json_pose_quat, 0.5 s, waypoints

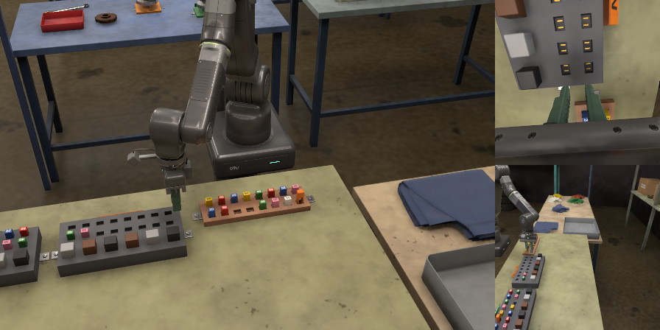R 436 -275 88, 0 0 -100, -100 1 0, 21. Base. Camera 1478 -339 971, -78 18 -60, 23 97 0
{"arm": {"position": [0.436, -0.275, 0.088], "rotation": [0.001, 0.704, -0.710, 0.001], "gripper": 0.021}, "base": [0.000, 0.000, 0.000]}

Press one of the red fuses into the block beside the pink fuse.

{"arm": {"position": [0.429, -0.165, 0.069], "rotation": [-0.001, 0.704, -0.710, -0.002]}}
